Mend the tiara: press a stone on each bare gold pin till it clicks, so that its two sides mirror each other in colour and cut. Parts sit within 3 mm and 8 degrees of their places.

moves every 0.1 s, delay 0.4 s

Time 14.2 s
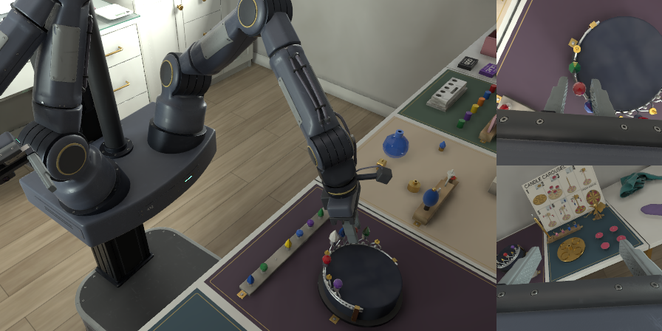C540 R402625375562536430422527443110e412558458 L554678408532594490470500405031e504578471

L466480536500512499500
L462496541500513500500
L464510540500514500500
L469525534500514500500
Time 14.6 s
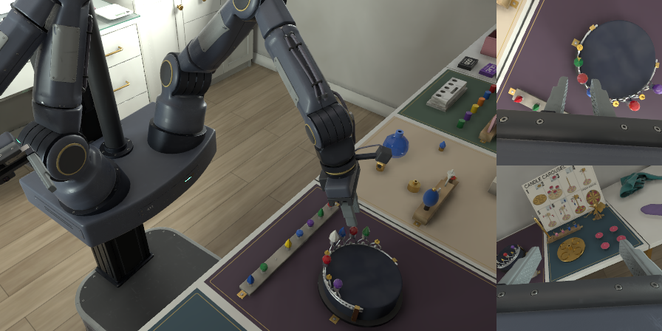C540 R402625375562536430422526443110e412557458 L552665411532594488467500406031e500571478

L475536527500514500500
L486546515500513500500
L496548504500511500500
L502539498500508500500
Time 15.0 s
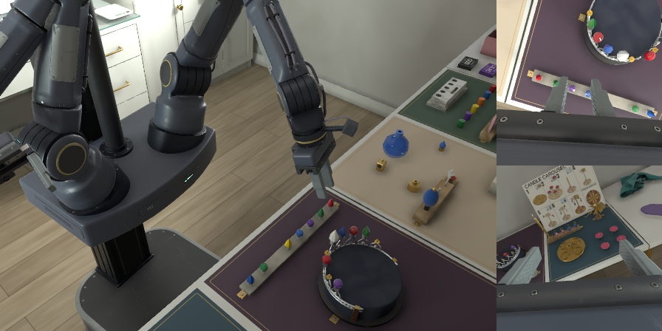C540 R402625375562536430422527443110e412557458 L537662426530594482450500413031e493561495

L504527496
L503513497500502500500
L500504499
hold
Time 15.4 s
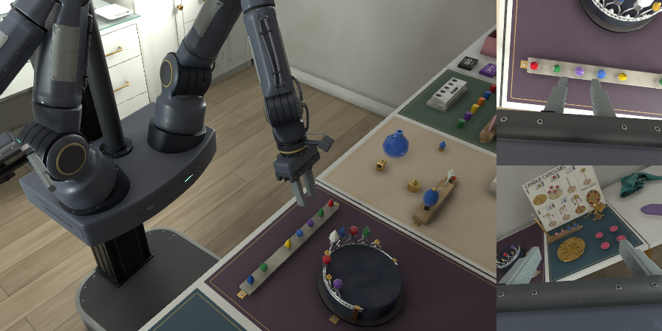C540 R402625375562536430422526443110e412558458 L531679433527593477435500424031e496563492

hold
L501505499
L502511497
L503515496500500499500
